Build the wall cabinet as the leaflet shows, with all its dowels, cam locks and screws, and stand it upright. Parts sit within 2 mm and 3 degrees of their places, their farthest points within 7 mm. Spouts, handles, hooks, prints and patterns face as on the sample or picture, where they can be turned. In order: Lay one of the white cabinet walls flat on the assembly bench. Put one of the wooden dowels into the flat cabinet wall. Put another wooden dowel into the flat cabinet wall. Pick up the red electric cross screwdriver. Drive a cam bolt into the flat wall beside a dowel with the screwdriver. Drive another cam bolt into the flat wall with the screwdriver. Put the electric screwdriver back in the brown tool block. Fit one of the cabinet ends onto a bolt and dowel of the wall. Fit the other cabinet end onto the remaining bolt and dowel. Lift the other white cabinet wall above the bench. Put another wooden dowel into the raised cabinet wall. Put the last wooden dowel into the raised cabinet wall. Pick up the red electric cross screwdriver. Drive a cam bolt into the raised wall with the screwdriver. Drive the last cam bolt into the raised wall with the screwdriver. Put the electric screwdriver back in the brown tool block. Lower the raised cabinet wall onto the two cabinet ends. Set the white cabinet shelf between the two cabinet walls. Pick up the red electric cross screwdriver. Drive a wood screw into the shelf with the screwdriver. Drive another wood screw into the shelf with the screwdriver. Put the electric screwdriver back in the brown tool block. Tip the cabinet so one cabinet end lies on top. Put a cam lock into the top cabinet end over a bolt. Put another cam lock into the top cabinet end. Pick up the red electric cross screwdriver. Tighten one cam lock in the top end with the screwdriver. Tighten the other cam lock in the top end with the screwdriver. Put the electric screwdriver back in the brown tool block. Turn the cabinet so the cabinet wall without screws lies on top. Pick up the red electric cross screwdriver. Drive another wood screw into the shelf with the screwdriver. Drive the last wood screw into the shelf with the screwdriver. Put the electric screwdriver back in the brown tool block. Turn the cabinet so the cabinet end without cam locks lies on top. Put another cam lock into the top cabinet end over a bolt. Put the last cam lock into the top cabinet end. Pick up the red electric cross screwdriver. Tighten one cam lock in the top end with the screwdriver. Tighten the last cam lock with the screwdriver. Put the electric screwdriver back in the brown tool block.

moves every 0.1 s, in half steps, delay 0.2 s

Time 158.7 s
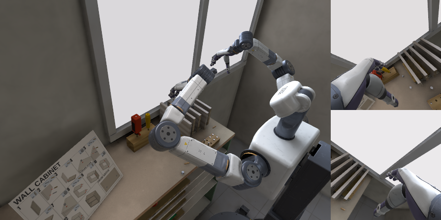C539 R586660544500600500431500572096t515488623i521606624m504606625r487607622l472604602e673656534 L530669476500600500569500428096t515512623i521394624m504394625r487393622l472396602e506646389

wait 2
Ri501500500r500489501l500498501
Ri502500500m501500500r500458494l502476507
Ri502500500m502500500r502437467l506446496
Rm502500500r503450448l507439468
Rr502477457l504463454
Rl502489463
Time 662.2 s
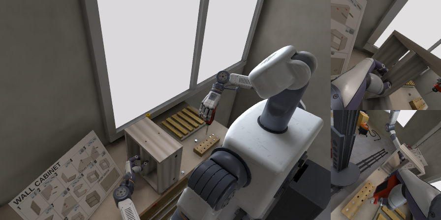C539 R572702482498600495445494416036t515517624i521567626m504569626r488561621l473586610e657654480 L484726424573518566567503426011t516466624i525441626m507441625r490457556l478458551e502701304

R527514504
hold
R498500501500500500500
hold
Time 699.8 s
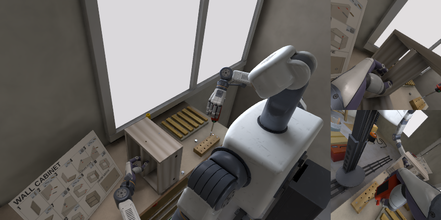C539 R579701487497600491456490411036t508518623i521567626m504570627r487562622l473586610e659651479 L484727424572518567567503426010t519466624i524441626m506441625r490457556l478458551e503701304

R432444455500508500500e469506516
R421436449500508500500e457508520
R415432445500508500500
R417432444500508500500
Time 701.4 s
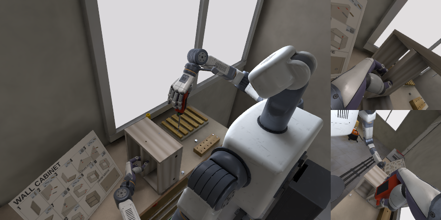C539 R523655449496599491439490422036t508518623i521567626m504570627r487562622l473586610e606650491 L484727424572518567567503426010t519466624i523441626m506441625r490457556l478458551e503701304

R418434446498510501500
R418432446500510500500
R415436445500508500500
R416450443500508500500
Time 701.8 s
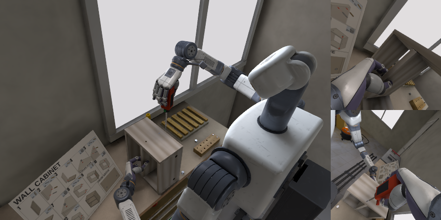C539 R507642437495599491435490425036t508518623i521567626m504570627r487562622l473586610e586641487 L484727424572518567567503426010t519466624i523441626m506441625r490457556l478458551e503702304

R425500451498510501500
R441548461500510503500e469514479
R464570478e494532492
R482560491
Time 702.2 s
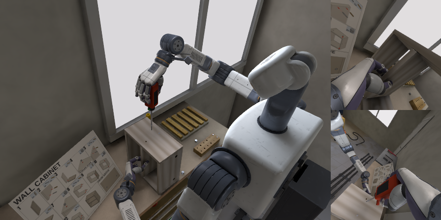C539 R491634426495599491430490429036t508518623i521567626m504570627r487562622l473586610e570633480 L484727424572518566567503426010t519466624i523441626m506441625r490457556l478458551e503702304

R494536499500502500500 Lt497476490m500511495
hold
hold
hold
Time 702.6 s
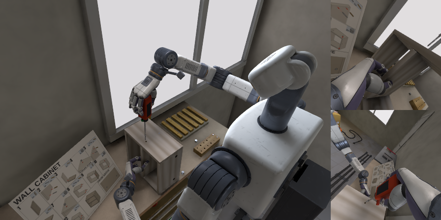C539 R486645423494599491428489431036t508518623i521567626m504570627r487562622l473586610e569638478 L484727424572518566567503426010t519466624i523441626m506441625r490457556l478458551e503701304

hold
hold
R500500503
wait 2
R498498501
hold
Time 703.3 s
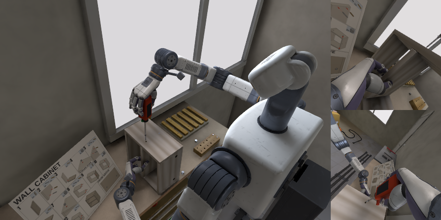C539 R486646423494599491428489432036t508518623i521567626m504570627r487562622l473586610e569638479 L484727424572518566567503426010t519466624i523441626m507441625r490457556l478458551e503701304

hold
R500502503
R500504503
R500506503
R498506501i499478492
R498506501
R498506501
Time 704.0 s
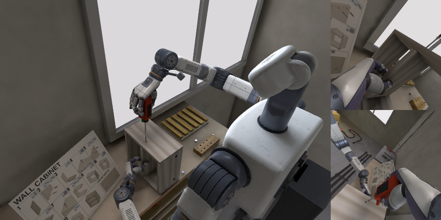C539 R487646424494599491428489432036t508518623i521567626m504570627r487562622l473586610e570639479 L484727424572518566567503426010t519466624i523441626m507441625r490457556l478458551e503701304

hold
R500502500
R500502500
hold
